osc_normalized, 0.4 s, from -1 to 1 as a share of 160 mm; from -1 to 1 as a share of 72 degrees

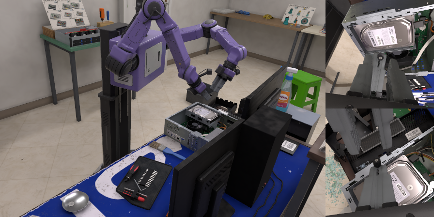R 444 25 922, 46 49 -74, 73 -68 0, 2. L 470 55 969, -32 -35 -88, 74 -68 0, 25. Base. Camera 706 -1216 1532, -33 81 -49, 91 42 7

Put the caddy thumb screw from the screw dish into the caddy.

[0.000, 0.000, 0.000, 0.000, 0.000, 0.000, 0.99, -0.040, -0.050, -0.111, -0.009, 0.009, 0.000, 0.47, 0.000, 0.000, 0.000]
